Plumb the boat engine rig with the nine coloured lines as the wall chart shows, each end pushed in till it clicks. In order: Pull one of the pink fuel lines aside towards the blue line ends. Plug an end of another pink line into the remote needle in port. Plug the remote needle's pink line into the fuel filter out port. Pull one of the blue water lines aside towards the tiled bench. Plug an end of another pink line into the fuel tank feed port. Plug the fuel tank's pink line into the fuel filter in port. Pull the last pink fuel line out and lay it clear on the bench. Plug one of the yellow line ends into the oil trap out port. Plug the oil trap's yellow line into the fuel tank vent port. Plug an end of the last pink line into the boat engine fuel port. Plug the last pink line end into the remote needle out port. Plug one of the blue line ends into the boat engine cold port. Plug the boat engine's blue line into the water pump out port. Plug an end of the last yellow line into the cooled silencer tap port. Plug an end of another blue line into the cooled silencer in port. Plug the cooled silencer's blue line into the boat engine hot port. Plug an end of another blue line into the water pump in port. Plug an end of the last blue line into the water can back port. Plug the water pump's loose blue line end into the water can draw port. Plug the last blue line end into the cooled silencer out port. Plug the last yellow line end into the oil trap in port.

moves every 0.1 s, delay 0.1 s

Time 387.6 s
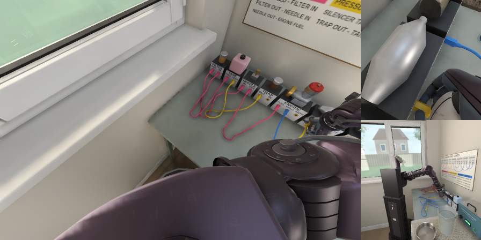C562 R631621314490578562565553445001t513530590i515549592m505538553r491536546l482535542e610524258 E481562

hold
hold
R501499502500500500500t504511494i503488493
R499499501t500499500i500499500
R498499500t500498500i500502500
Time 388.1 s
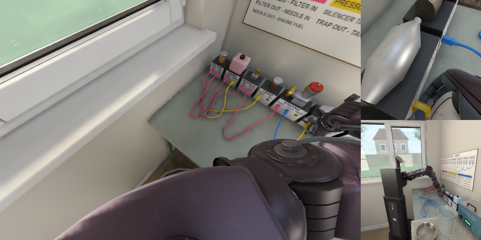C562 R631621314493576565565553445001t513530590i515550592m505538553r491536546l482535542e610525257 E481562

R498498500t500497500i500503500
R497493495
R495486490500499500500
R487481487499492500500
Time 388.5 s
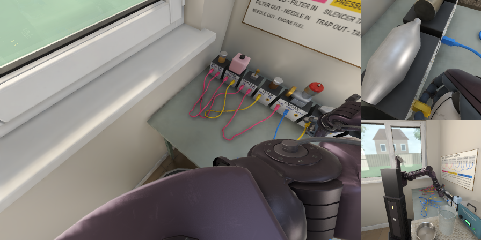C562 R630620313493576565565553445006t513527590i515553592m505538553r491536546l482535542e609524255 E481562

R477479489497483501500i500500499m500500501r500500501l500500501
R468483493495475502500t501499501m500499504r500499503l501498502
R462486497494470502500m500498506r501497504l501498504
R460488499494468502500m500499506r500499504l501498505
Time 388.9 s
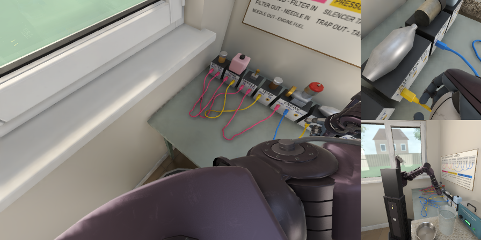C562 R622613308480578559574552457007t513526590i515553591m505538554r491536548l482535543e606515251 E481562

R459488499494467502500m500500505l500499504
R458488500493467501500m500500503r500500502l500500503
R457488500493466500500r500500502e486478518
R458488501494466499500m500500501e486480518
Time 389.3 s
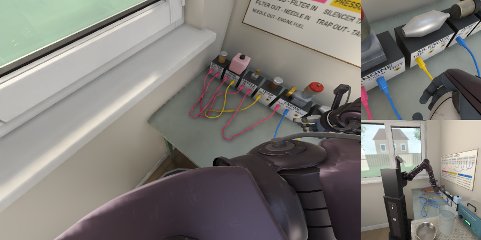C562 R603608307454582534586551493007t514525591i515554591m505537561r491534552l482533549e599503257 E481562

R458489501495466499500r500500502l500500501e485482519
R460491502497467499500e485484520
R462492504499467500500e486487520
R466494506501466501500r500500501e488490520
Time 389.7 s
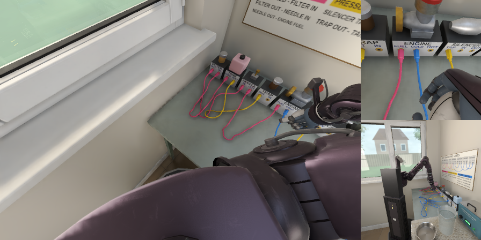C562 R589604306447584509583550525007t514525591i515554591m505537562r492534554l482533550e595498262 E481562

R469495507502466502500e494497513
R471496508503467503500e505507500
R471496508504467504500e515515491
R470497508503466504500e521523489
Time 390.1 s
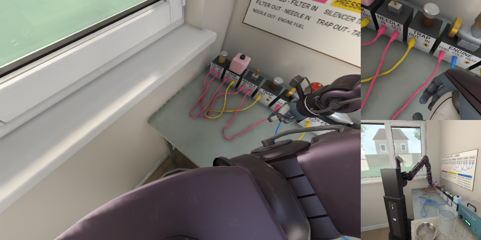C562 R577601308447583485562550560007t514525591i515554591m505537562r492534555l482533550e593496266 E481562

R470497509502466504500
R469496509502466504500
R469496509502466505500
R469496509501466505500
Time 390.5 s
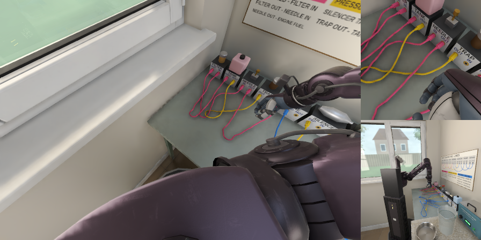C562 R564600311455581462520550584007t514525591i515554591m505537562r492534555l482533550e602509264 E481562

R472497508500468505500
R481498505500479503500
hold
hold
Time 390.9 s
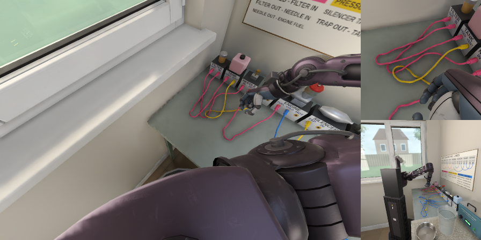C562 R555599313467579448487550585007t514525591i515554591m505537562r492534555l482533550e606518268 E481562

R499499499500500500500
hold
R499500501
B499500498
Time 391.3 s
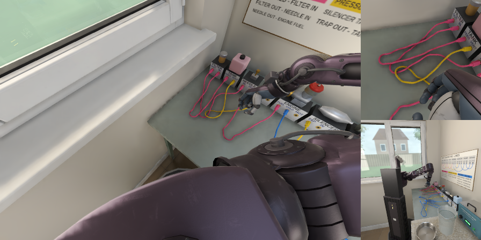C562 R556599313467579448486550585007t514525591i515554591m505537562r492534555l482533550e606518269 E481562

R499500500 B496498491
B493496480
B489494468
B485493459
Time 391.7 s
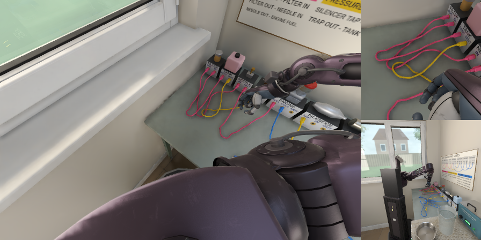C562 R556599313467579448486550585007t514525591i515554591m505537562r492534555l482533550e606518268 E481562

B482491450
B479490442
B476489435
B474488429
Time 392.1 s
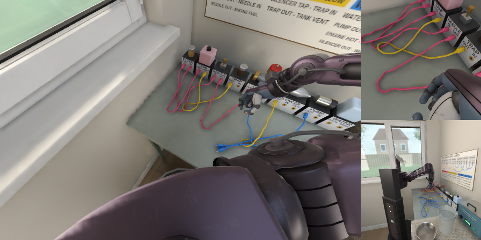C562 R556599313467579448486550585007t514525591i515554591m505537562r492534555l482533550e604518272 E481562

B472487424
B471487420
B471487420
B471487419
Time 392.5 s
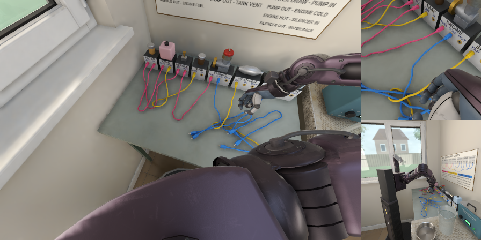C562 R555599313467579448486550585007t514525591i515554591m505537562r492534555l482533550e606518268 E481562

B471487421
B472487424
B474488428
B476489433
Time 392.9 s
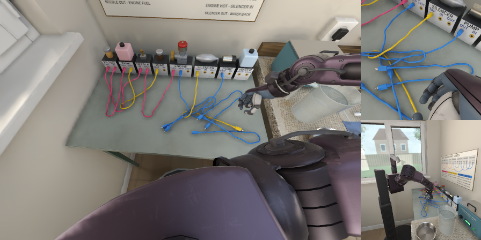C562 R555599313467579448486550585007t514525591i515554591m505537562r492534555l482533550e606518269 E481562

B479490441
B482491449
B485492458
B488494468
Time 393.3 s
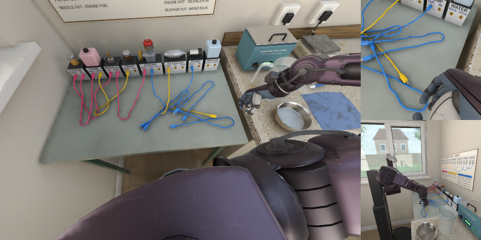C562 R555599313467579448486550585007t514525591i515554591m505537562r492534555l482533550e604518271 E481562

B492496478
B496498489
hold
hold
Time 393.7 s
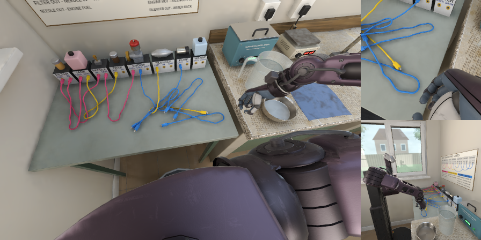C562 R555599313467579448486550585007t514525591i515554591m505537562r492534555l482533550e606518269 E481562

hold
hold
hold
R498500500
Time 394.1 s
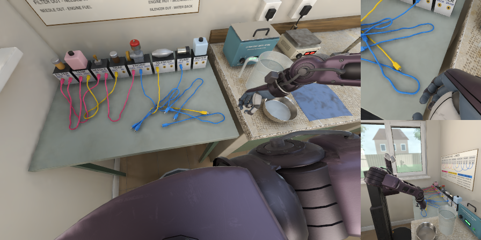C562 R556599313467579448486550585007t514525591i515554591m505537562r492534555l482533550e606518269 E481562

R495502501500499502500
R489505502500498504500e506517503
R482508505500497506500e509529506
R474510507501496508500e509539511
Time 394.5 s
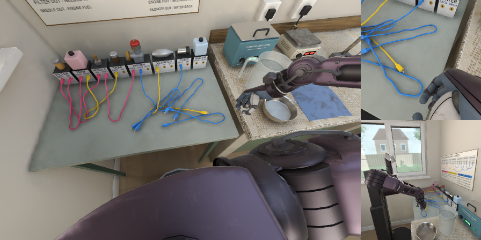C562 R552600314465577447482549585007t514525591i515554591m505537562r492534555l482533550e608524270 E481562

R465510509501494510500e506545518
R455509511501490511500e503550525
R446507513502487510500e494550537
R439503514504484508500e485547545
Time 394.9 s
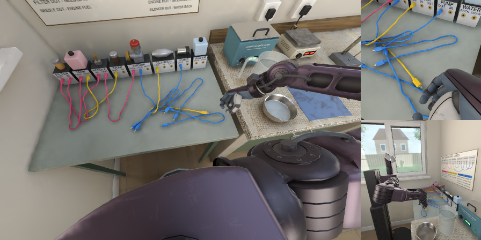C562 R535604318461573444465544582007t514525591i515554591m505537562r492534555l482533550e608542280 E481562

R435498513506482505500e477540551
R434492512508481503500e469528554
R437487510510480500500e462513555
R441484508512480497500e459501552
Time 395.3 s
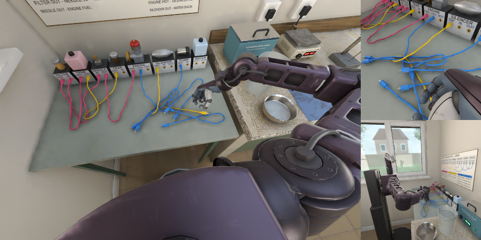C562 R510602323473577442442535574007t514525591i515554591m505537562r492534555l482533550e596555302 E481562

R448482506513482495500e457493546
R456483504513485494500e461488537
R465485502512488494500e464486529
R473488501511491495500e471484521
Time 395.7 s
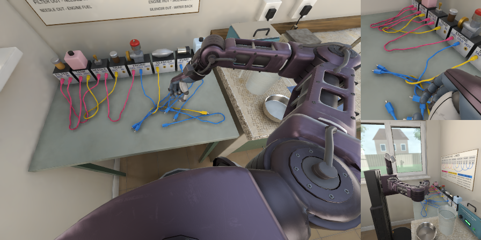C562 R495597325489586450430529565007t514525591i515554591m505537562r492534555l482533550e584553315 E481562

R483491500508494497500e482489512
R491494500e490492506
Re498497501
R499500499500500500500
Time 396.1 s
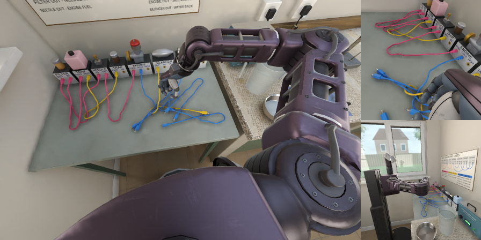C562 R489593326496591458426526562007t514525591i515554591m505537562r492534555l482533550e575547321 E481562

R500500499
hold
R498501499
R484511494502497503500
R468524489503494506500
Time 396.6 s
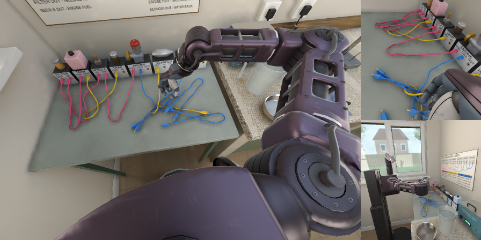C562 R487595326496591459425524562007t514525591i515554591m505537562r492534555l482533550e573548322 E481562

R459531486504493508500
R460531486504493509500
R465528487503493509500
R468525488503494508500
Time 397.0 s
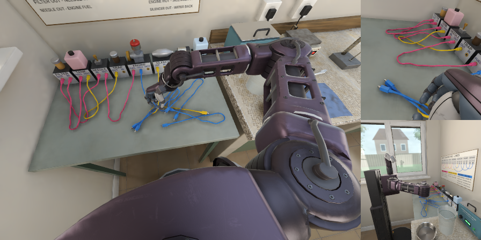C562 R472607320489592462417513554007t514525591i515554591m505537562r492534555l482533550e563558326 E481562

R470522490502495507500
R472521490502495506500
R474520491502495506500
R476519491502495506500
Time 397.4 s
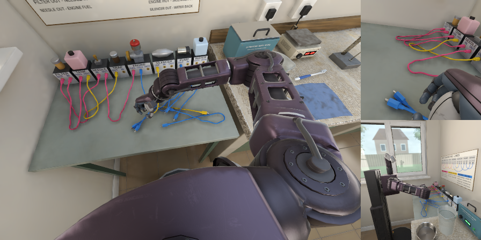C562 R460616317484592463412504548007t514525591i515554591m505537562r492534555l482533550e554566327 E481562

R483513494
R492506497501499502500
hold
hold
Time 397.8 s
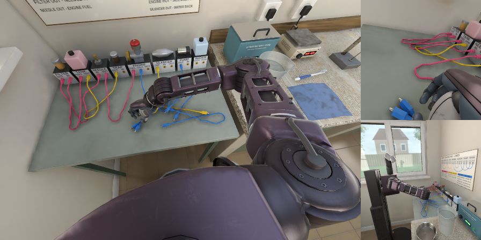C562 R456619315482591464411500546007t514525591i515554591m505537562r492534555l482533550e551570327 E481562

R500499499
hold
hold
R501499499
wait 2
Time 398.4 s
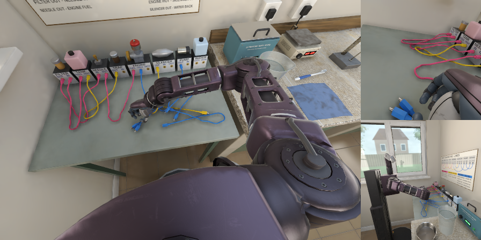C562 R456619315482591464411500546007t514525591i515554591m505537562r492534555l482533550e551569327 E481562

R499500498
hold
hold
R493503496506500502500
R487506493513500504500
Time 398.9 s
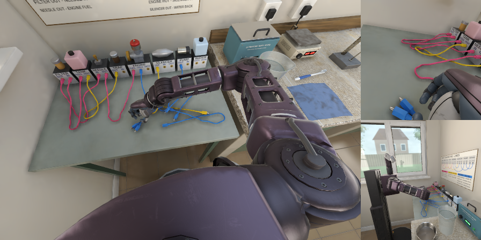C562 R456620315481592466411498546007t514525591i515554591m505537562r492534555l482533550e551570326 E481562

R483508490517501505500
R484508491516502506500
R490512494510501504500
R495515496
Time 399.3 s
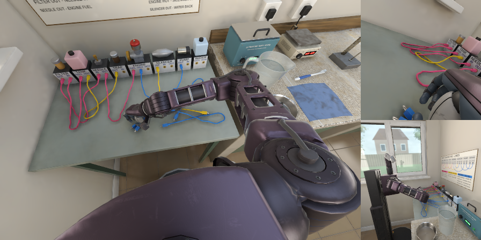C562 R450623313475595484412484545007t514525591i515554591m505537562r492534555l482533550e548578324 E481562

R495511493
R492505486
R489502482t501499501
R489502481t501498501
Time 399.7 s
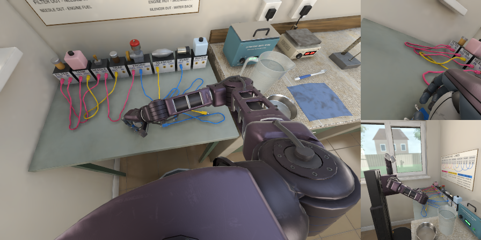C562 R447626309474596486412483545006t514527590i515554591m505537562r492534555l482533550e544583322 E481562

R489501481
R490498483
R494491488
R498484495
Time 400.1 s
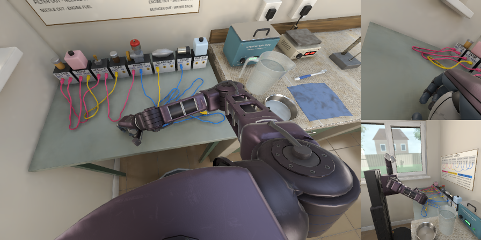C562 R444626303474596486412483545008t515525591i515554591m505537562r492534555l482533550e541586321 E481562

R505482502494500498500
R511487506487499496500
R514493507484499495500
R514497507484499495500
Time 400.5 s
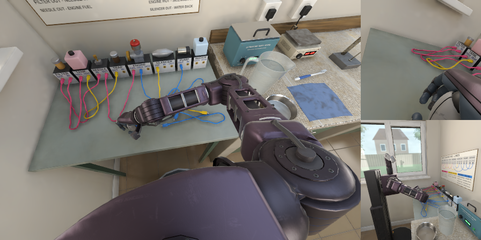C562 R447620303477594475412491546008t515525591i515554591m505537562r492534555l482533550e542581323 E481562

R509499505489499496500
hold
hold
hold
